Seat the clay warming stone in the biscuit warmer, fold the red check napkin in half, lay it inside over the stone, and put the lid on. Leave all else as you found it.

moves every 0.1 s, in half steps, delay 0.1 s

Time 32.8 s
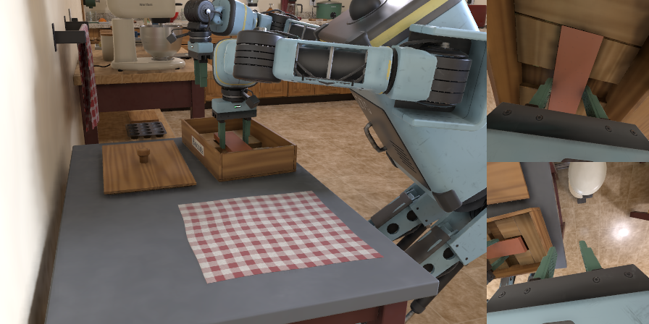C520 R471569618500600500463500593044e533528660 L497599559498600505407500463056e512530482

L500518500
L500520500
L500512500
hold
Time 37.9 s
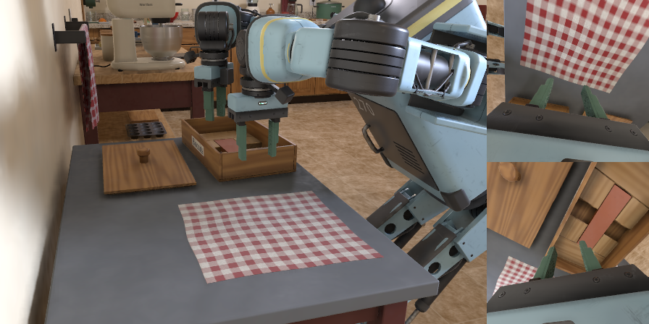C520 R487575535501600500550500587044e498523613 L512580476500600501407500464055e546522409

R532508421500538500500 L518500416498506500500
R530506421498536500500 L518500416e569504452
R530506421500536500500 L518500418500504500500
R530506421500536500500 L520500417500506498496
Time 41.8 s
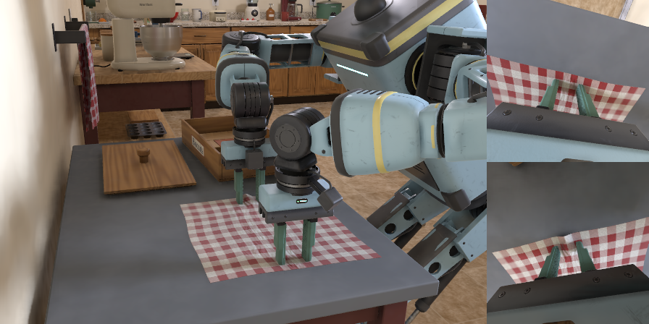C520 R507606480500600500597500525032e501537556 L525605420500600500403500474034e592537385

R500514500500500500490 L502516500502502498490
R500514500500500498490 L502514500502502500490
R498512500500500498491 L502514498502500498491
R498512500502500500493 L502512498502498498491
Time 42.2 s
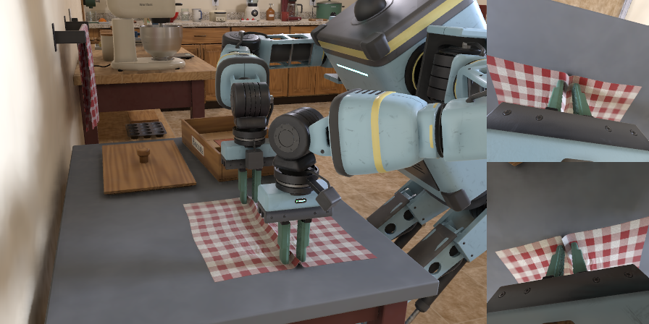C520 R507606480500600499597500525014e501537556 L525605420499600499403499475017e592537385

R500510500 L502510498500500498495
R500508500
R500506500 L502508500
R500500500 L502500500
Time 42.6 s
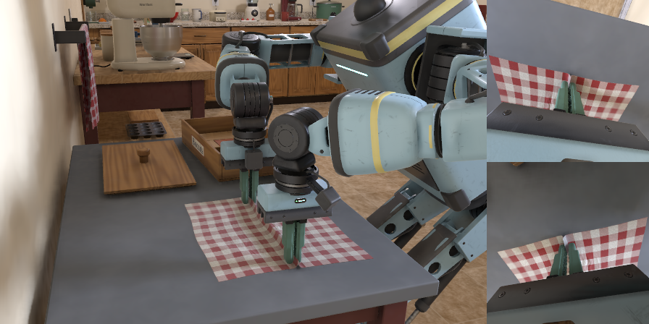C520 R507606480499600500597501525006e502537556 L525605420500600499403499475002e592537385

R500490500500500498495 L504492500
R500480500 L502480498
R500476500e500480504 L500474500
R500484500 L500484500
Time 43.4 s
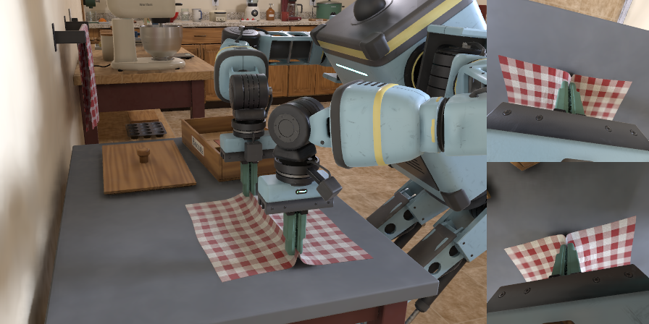C520 R507602480500600500597500525002e501534556 L525601420500600500403500475002e593536385

R500486500 L500486500
R500468500 L500468500
R500438504 L498440502
R498414508 L498416506
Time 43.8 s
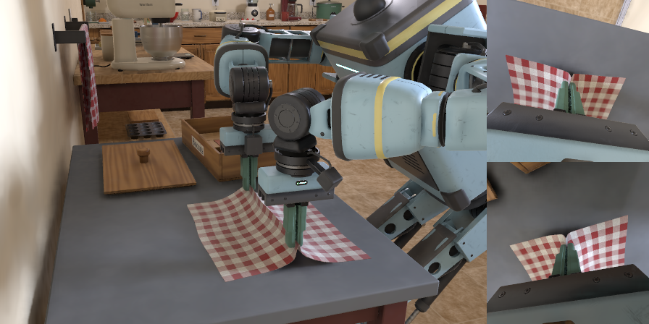C520 R507597480500600500597500525002e501532556 L525596420501600500403500475002e593536385

R494404516 L496404516
R491404528 L491402526
R489406538 L487406536e466456511
R487408544 L487408544
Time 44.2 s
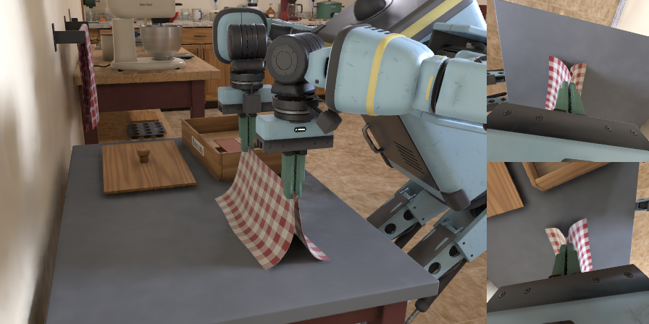C520 R505576485500600500597500525002e501521561 L524575425500600500403500475002e590531385

R485410548500498500500 L485410548
R483416554e501450548 L483416554
R478432567e498462562 L478432567500498500500
R472450581500498500500e494476574 L474450581
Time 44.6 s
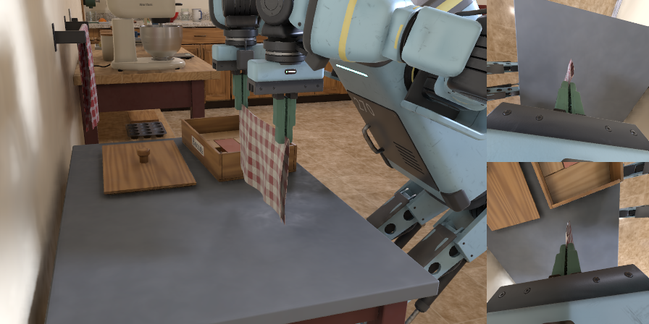C520 R502557496500600500597500526002e501511571 L520556436500600500403500474002e580521389

R466474591e492492584 L470474591500496500500
R464490595502496500500 L468490595
R462498595 L468498597502496500500
R462500597500496500500 L468500599e429474556
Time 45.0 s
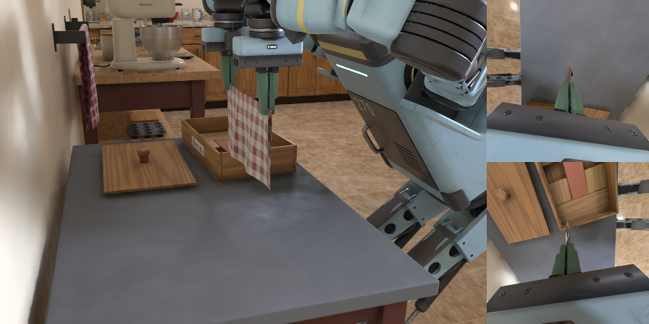C520 R494552516500600500596500528002e499509590 L514551456500600500404500472002e565513398

R462500597 L468502599500496500500e432474562
R462500597502498500500 L467502599e434474570
R462500597502496500500 L468502599500496500500
R462500597 L468500599
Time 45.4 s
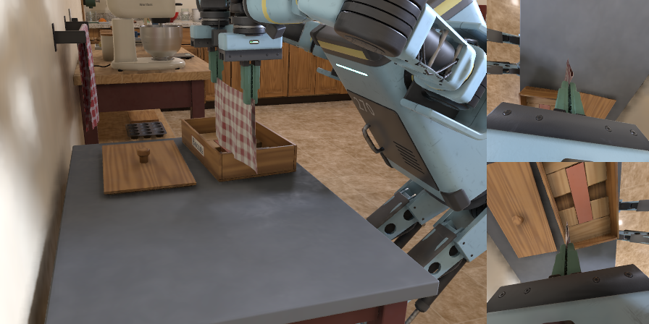C520 R486552537500600500595500530002e500512609 L507551478500600500405500469002e549507411

R464500595500496502500 L466502597500498500500
R462500595e528514573 L466502597500496500500
R462500597502496500500e530510565 L468500599
R462500597502496500500e532514563 L468500599502496502500
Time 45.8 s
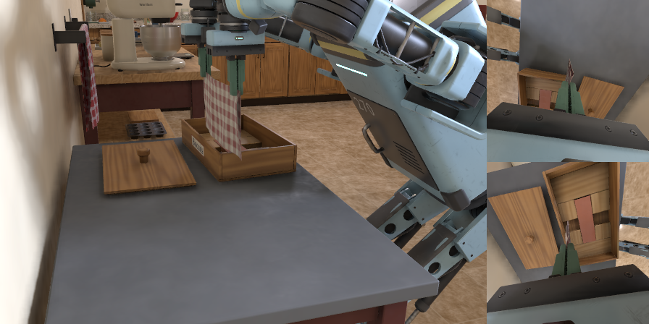C520 R478552559500600500594500533002e505516626 L500551499501600499406501467002e537504429

R464500593e529518555 L468500595
R466500585500498500500e527512545 L470500587500498502500
R476500563 L478502565
R485500538500498502500 L487502538500498500500
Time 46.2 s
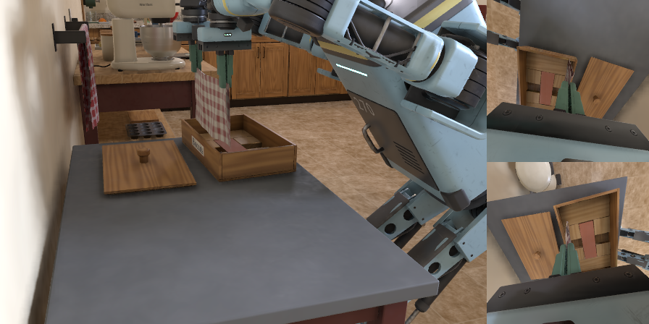C520 R471552578500600500594500535002e511519638 L493551519500600500406500465002e529503449

R492500516 L492500516
R496498506
L500500500
L500500500
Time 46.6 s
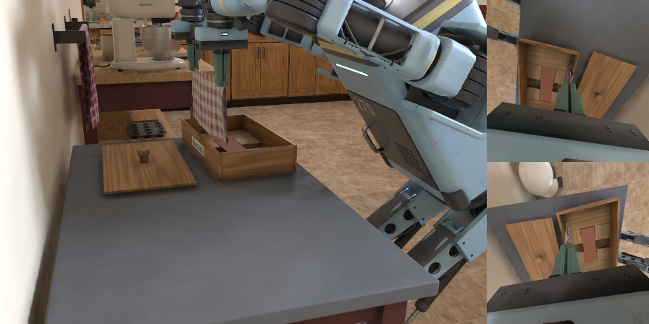C520 R469552582500600500593500536002e513520641 L492551523501600500407500464002e528504455

hold
hold
hold
hold
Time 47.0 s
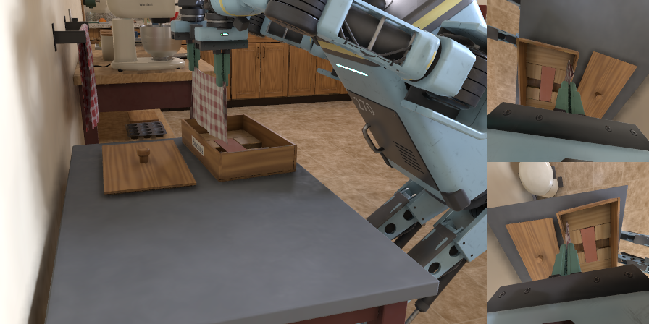C520 R469552582500600500593500536002e513519641 L492551523500600500407500464002e528504455

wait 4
R500518502 L500518502
R500538502 L500538502
R498562504 L500562504
R500578506 L502576506e490528496
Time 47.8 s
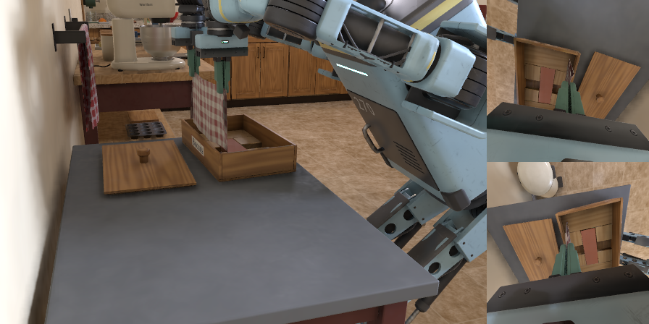C520 R469557582499600500593501536002e513521642 L492556523500600500407500464002e527506455

R514580510 L518580512
R532570515 L534570515
R546560519 L546560517
R550554519 L550552519
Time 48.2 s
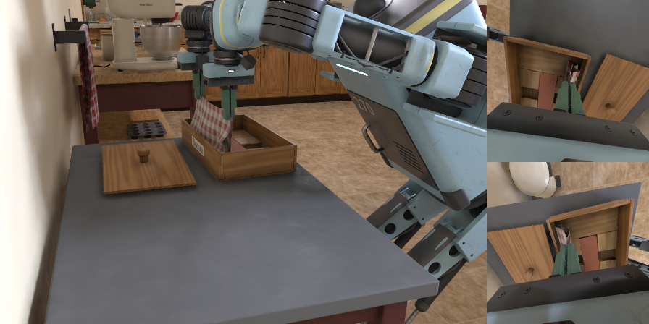C520 R474574585499600500593501536002e516528647 L497573526500600500407500464002e525512455

R553552521500500498500 L553552521
R553552521 L553552521
R553552521 L554552519
R553550521 L554550519
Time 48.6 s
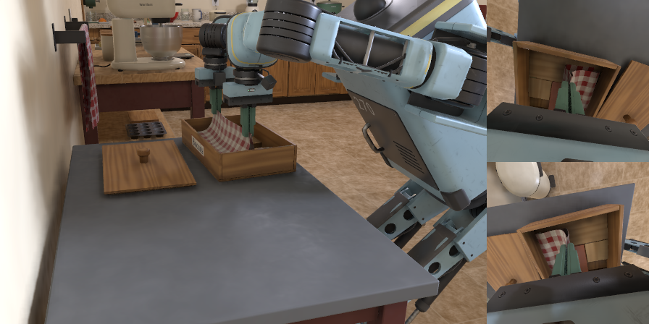C520 R485586589500600500593500536002e524533655 L508584530500600500407500464002e524516456

R552550519 L553550521e495512522
R548550519 L550550519
R540542517 L540540515
R530530511500500500522 L530530511500500500522
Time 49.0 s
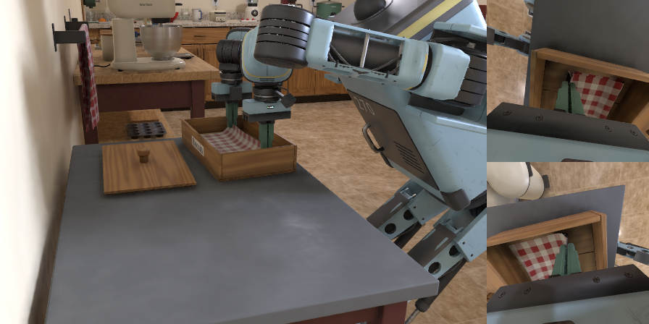C520 R496596593500600500593500536002e532537661 L519595535500600500407500464002e522519460

R516516506 L518516506
hold
hold
hold
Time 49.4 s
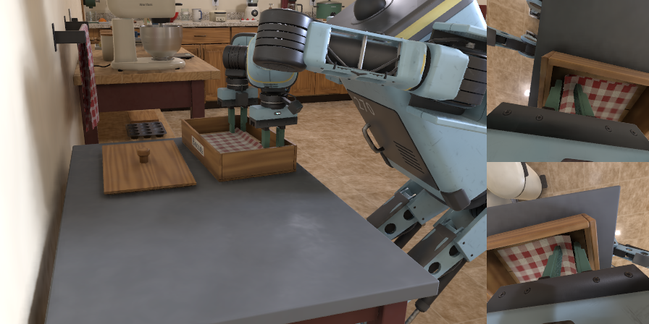C520 R499599594500600500593500536024e535539663 L522598536500600500407500464024e522521462

hold
R500484500 L498484500
R500464500 L498464500
R500436500e500478500 L500434500
R494416496500500500504e492470496 L500414496500504500500
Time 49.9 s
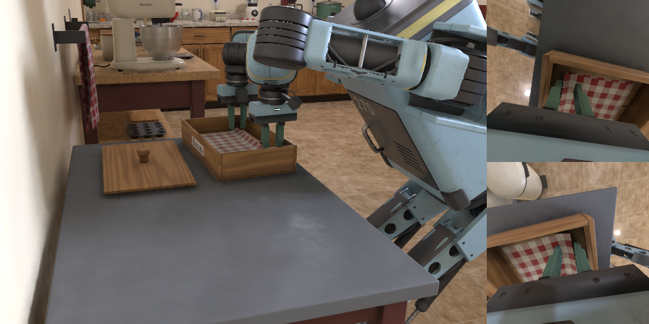C520 R499596594500600500593500536024e535538663 L522595536500600500407500464024e522519461

R473424473500502500500 L498424486500516500500
R451450449500502498506 L497448476500528500500
R434476432500502498500 L493470472500534500500
R428494426500502500505 L493484470500536500500
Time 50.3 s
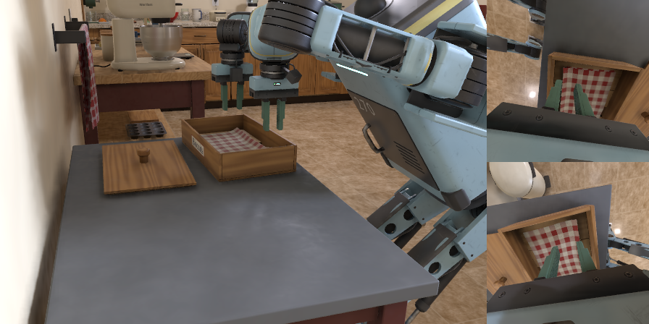C520 R494580589500600500594500535034e528532658 L522579533500600500403500475024e525512457

R426502424500502500500e426486426 L495490470500538498500
R424502424500504500505e432486420 L497490470500538500500
R424502422 L495490470500536500500
R426504422500502502506 L495490472500536500500
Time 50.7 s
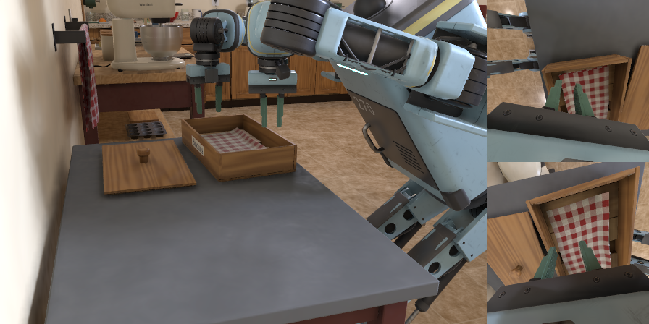C520 R477580572501600500594499533044e511529641 L521576526500600500400500503024e526512450

R424504424500502502500 L495490470500536500500
R424502424500502502505 L495490470500536500500
R424502424498504502500 L495490472500536500500
R424504424498504502505 L495490470500536500500e509502472
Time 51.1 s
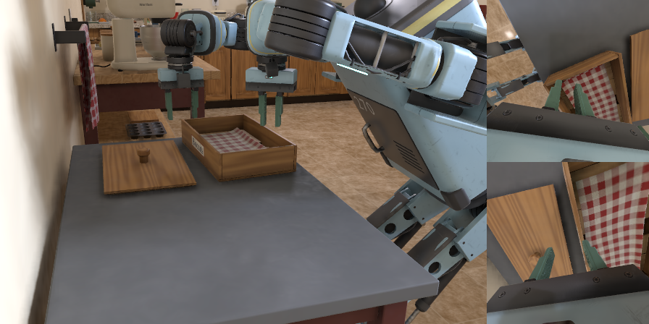C520 R461580555501600500595499531055e500529621 L520574520500600500405500530024e527514443

R426504426 L495490470500536500500e511498472
R430504432 L495490470500536500500
R447502449500502502500 L495488470500536500500
R465502469 L495488472500536500500
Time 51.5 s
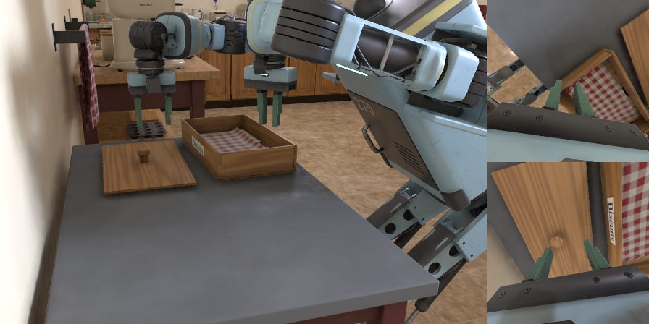C520 R446581539501600500595499530060e495530599 L519571513500600500417500555024e529514437

R482502486 L497490472500536500500
R494502496500500502503 L495490472500536500500
L495490470500536500500
R500500502500500500500 L495490470500536500500
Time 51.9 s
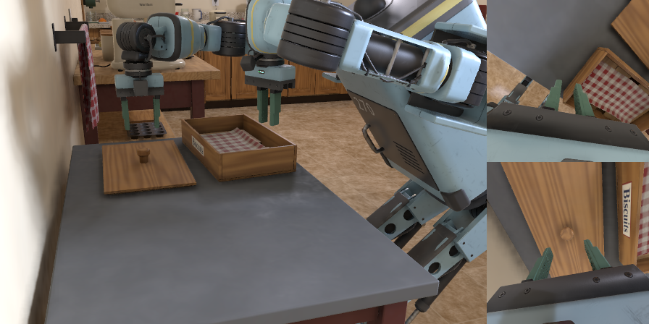C520 R441581535500600500596500529063e494530591 L518569507500600500435500576024e531516431

L495490472500536500500
L495490474500532500500e511502480
L497494480498522500500e510498484
L500496490498514500500e504496496
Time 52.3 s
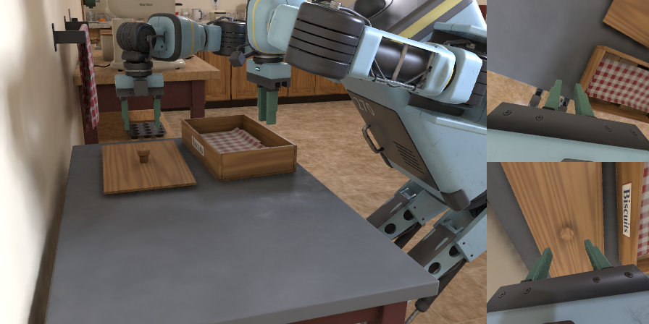C520 R441581535500600500596500529063e494530591 L517567501500600500457499590024e534517425

L500498496500508500500
L498498496500504500500
hold
hold
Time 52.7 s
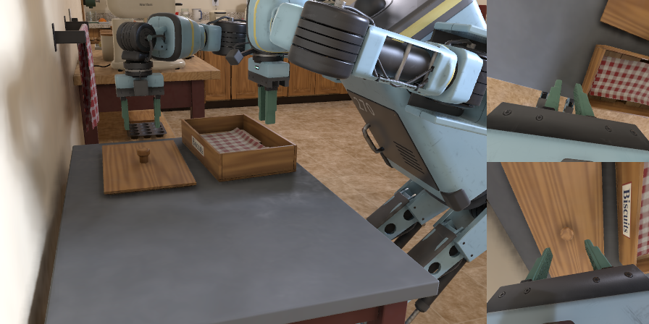C520 R441581535500600500596500529063e494530591 L517566499500600500464500593024e535517424

hold
R498510502
R498524504
R496544506
R496562506500502500500
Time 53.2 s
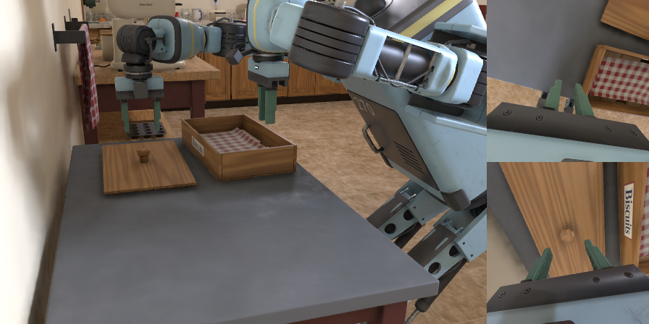C520 R441583535500600500596500529063e494531591 L517566499500600500464500593024e535517424

R496570506
R498564502
R500548500
R500530500
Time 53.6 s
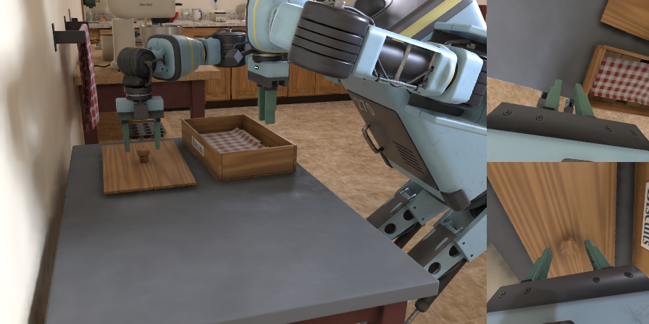C520 R440597537500600500596500528063e494538592 L517566499500600500464500593024e535517424

R500514500
R500504500
hold
R500498500500500500460
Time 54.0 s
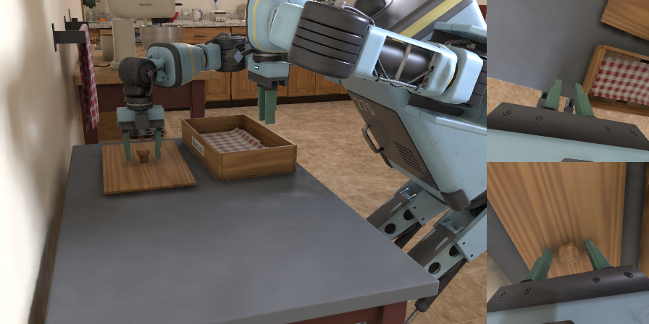C520 R440601537500600500596500528063e494541592 L517566499500600500464500593024e535517424

R500500500500500500460
R500500500500500500465
hold
hold
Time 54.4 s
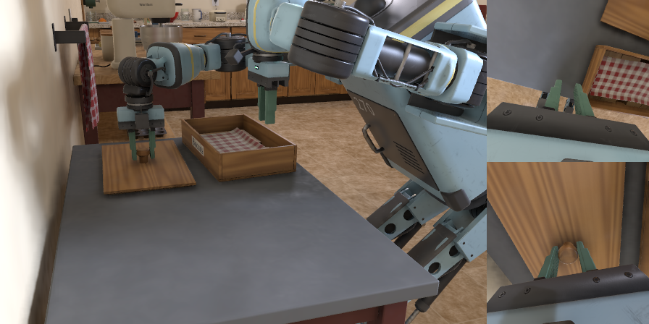C520 R440601537500600500596500528033e494541592 L517566499500600500464500593024e535517424

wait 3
R500484500
R500464500
R500432500e498460500
R504408500e500448502 L502500500
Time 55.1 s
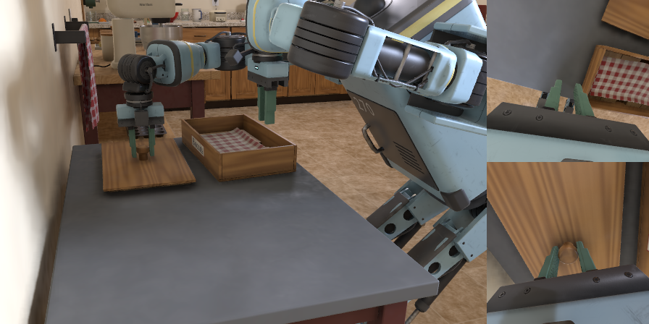C520 R440598537500600500596500528033e494539592 L516566499500600500464500593024e535517424

R518398506e502450518
R536410515500498500500e505454538
R561442528
R581472534500496500500
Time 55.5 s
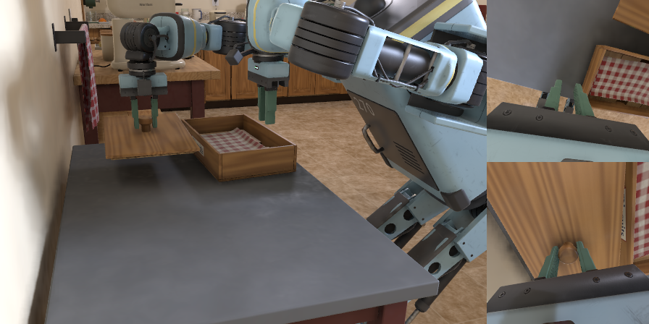C520 R444579538500600500596500528033e495529596 L517566499500600500464500593024e535517424

R595492540
R597498540500496498500
R599500541500496498500
R599498539500496498500e526494569
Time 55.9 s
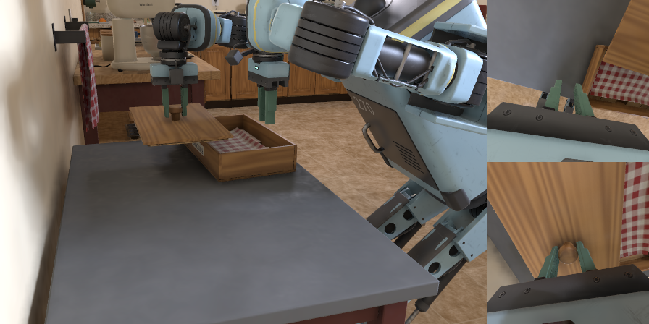C520 R463576546500600500595500531033e498527614 L517566499500600500464500593024e535517424

R599498539500496498500
R597498540500496500500
R595502540500496500500
R589506536500496498500
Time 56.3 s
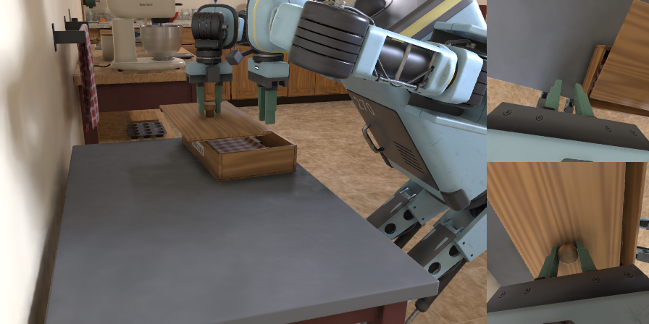C520 R484576555499600500594501533033e504527629 L517566499500600500464500593024e535517424

R561516524
R526524511500498498500
R506518502
R502508500
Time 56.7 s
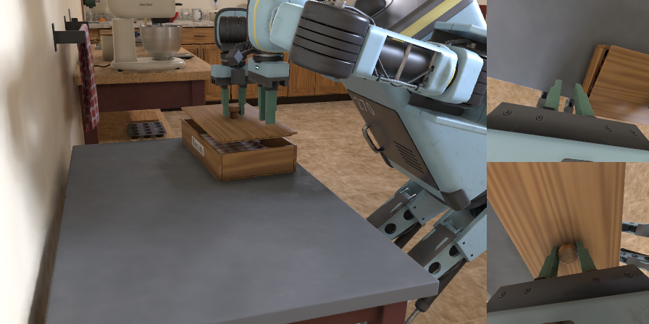C520 R497579560500600500594500535033e508529636 L517566499500600500464500593024e535517424

hold
hold
hold
R498506498e500494500
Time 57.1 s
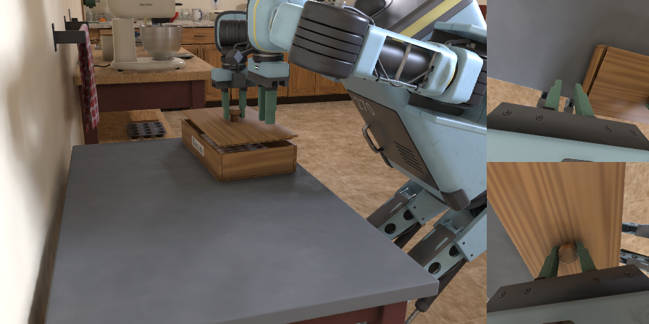C520 R497580560500600500593500536033e508530637 L517566499500600500464500593024e535517424

R498514498
R500516498
R500516498
R500514500
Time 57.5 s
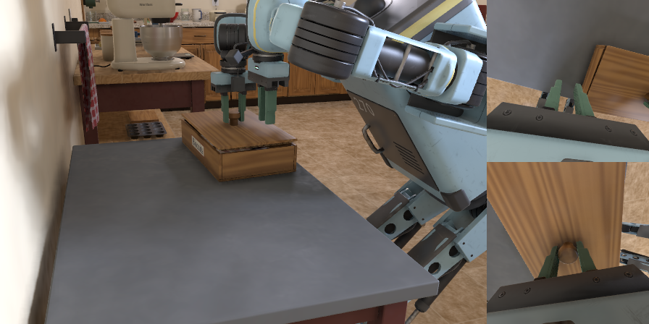C520 R497583560500600500593500536033e508530636 L517566499500600500464500593024e535517424

R500510500
R500504500
R500506500
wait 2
R500508500500500500529
